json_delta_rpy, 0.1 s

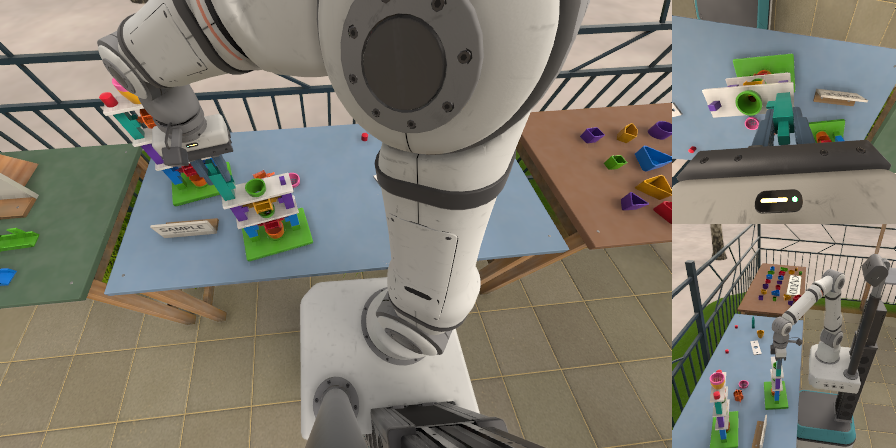R 342 360 302, 1 1 -100, -23 97 0, 23. Base. Camera -12 144 704, 49 -4 -87, -8 -100 0

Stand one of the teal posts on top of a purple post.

{"arm": {"position": {"x": 0.0, "y": 0.0, "z": 1.5}, "grip": 0.33}}
